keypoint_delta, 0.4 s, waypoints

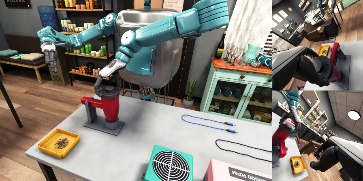R -371 245 631, 17 89 -42, 32 -45 -83, 18, tips 15 23 124, 15 70 125, 7 43 74. L -110 307 556, 0 100 0, 84 0 54, 79, tips 15 -1 125, 24 -94 125, 6 -94 125. Base. Camera 518, 1 48 88, 100 -1 0

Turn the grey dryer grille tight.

R500500500498501504501497496t500500500i501500500m500500500 L500501499501499446498500557t501472499i499514501m500513499 B500500500
